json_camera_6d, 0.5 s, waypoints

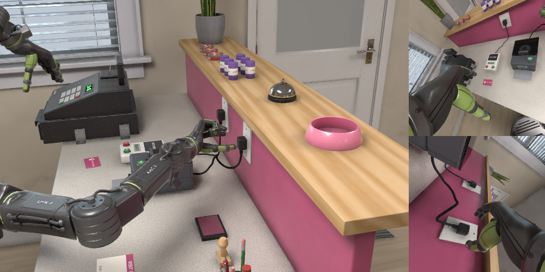R 66 9 1281, 94 -2 33, -29 -54 79, 67, tips 15 5 124, 24 88 125, 6 88 125, -10 41 66, -22 39 60. L -473 -155 1271, 3 92 39, -54 34 -77, 96, tips 15 12 123, 21 -106 124, 4 -106 125, -13 -107 122, -28 -104 102. Camera 697, -3 -92 -39
{"right": {"position": [0.066, 0.009, 1.281], "rotation": [-0.163, 0.843, 0.513, -0.287, -0.538, 0.793], "gripper": 0.067, "thumb": [0.015, 0.005, 0.124], "index": [0.024, 0.088, 0.125], "middle": [0.006, 0.088, 0.125], "ring": [-0.010, 0.041, 0.066], "little": [-0.022, 0.039, 0.060]}, "left": {"position": [-0.473, -0.155, 1.271], "rotation": [0.839, 0.189, -0.510, -0.543, 0.338, -0.769], "gripper": 0.096, "thumb": [0.015, 0.012, 0.123], "index": [0.021, -0.106, 0.124], "middle": [0.004, -0.106, 0.125], "ring": [-0.013, -0.107, 0.122], "little": [-0.028, -0.104, 0.102]}}

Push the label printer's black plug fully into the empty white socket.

{"right": {"position": [0.013, -0.010, 1.262], "rotation": [-0.163, 0.843, 0.513, -0.288, -0.538, 0.792], "gripper": 0.067, "thumb": [0.015, 0.005, 0.124], "index": [0.024, 0.088, 0.125], "middle": [0.006, 0.088, 0.125], "ring": [-0.010, 0.041, 0.065], "little": [-0.021, 0.039, 0.060]}, "left": {"position": [-0.473, -0.155, 1.271], "rotation": [0.839, 0.188, -0.510, -0.543, 0.340, -0.768], "gripper": 0.096, "thumb": [0.015, 0.012, 0.123], "index": [0.021, -0.106, 0.124], "middle": [0.004, -0.106, 0.125], "ring": [-0.013, -0.107, 0.122], "little": [-0.028, -0.104, 0.102]}}
